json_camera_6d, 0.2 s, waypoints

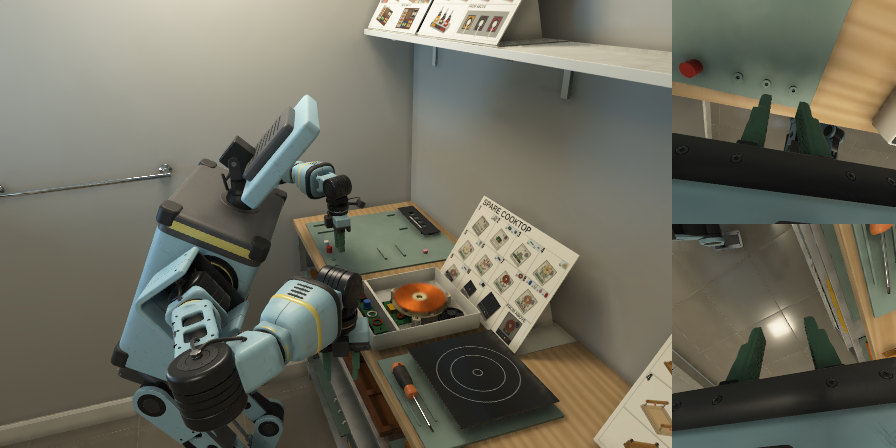R 12 304 1027, 4 90 43, 100 -4 0, 44. L 13 74 1669, 4 91 41, 28 38 -88, 28. Base. Camera 855, -4 -91 -42
{"right": {"position": [0.012, 0.304, 1.027], "rotation": [-0.015, -0.429, 0.903, 0.999, -0.038, -0.001], "gripper": 0.044}, "left": {"position": [0.013, 0.074, 1.669], "rotation": [0.960, -0.151, 0.238, 0.278, 0.382, -0.881], "gripper": 0.028}, "base": [0.000, 0.000, 0.000]}

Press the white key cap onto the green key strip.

{"right": {"position": [0.012, 0.304, 1.027], "rotation": [-0.015, -0.428, 0.904, 0.999, -0.038, -0.001], "gripper": 0.044}, "left": {"position": [-0.001, 0.053, 1.715], "rotation": [0.960, -0.153, 0.236, 0.278, 0.389, -0.878], "gripper": 0.028}, "base": [0.000, 0.000, 0.000]}
